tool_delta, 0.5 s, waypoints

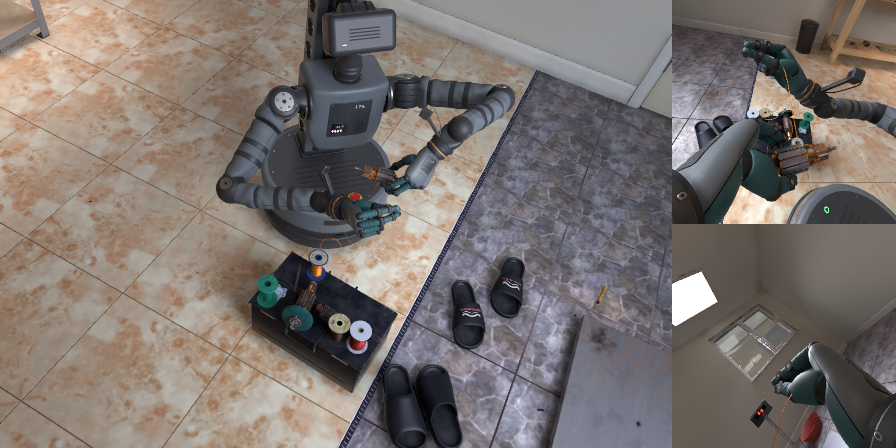R 245 997 843, 94 -32 -9, -19 -30 -93, 0, tips 16 44 125, 25 49 125, 7 47 126, -10 43 56, -22 42 51. L 258 1081 1028, -61 73 30, 23 -20 95, 34, tips 13 -22 124, 23 -72 125, 6 -70 125, -10 -43 56, -22 -42 51. Camera 1595, 9 78 62, 99 -11 0

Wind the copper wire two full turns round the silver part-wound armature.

R496515492484522529501t500513496i498492497m499494497r500499500l501499500 L532506470508528510485t502466488i498519495m500517493r500501500l501501501
